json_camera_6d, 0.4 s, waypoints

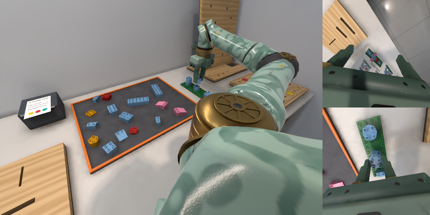R 187 -143 678, 0 76 65, 84 -35 41, 30. L -347 178 25, 0 77 64, -29 61 -74, 110. Base. Head -73 39. Camera 389, 0 -77 -64
{"right": {"position": [0.187, -0.143, 0.678], "rotation": [-0.540, -0.548, 0.638, 0.842, -0.350, 0.411], "gripper": 0.030}, "left": {"position": [-0.347, 0.178, 0.025], "rotation": [0.957, 0.190, -0.221, -0.291, 0.611, -0.736], "gripper": 0.110}, "base": [0.000, 0.000, 0.000], "head": [-1.273, 0.688]}

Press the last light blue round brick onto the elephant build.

{"right": {"position": [0.187, -0.129, 0.689], "rotation": [-0.539, -0.551, 0.637, 0.842, -0.347, 0.412], "gripper": 0.000}, "left": {"position": [-0.347, 0.178, 0.025], "rotation": [0.957, 0.190, -0.221, -0.291, 0.611, -0.736], "gripper": 0.110}, "base": [0.000, 0.000, 0.000], "head": [-1.273, 0.688]}
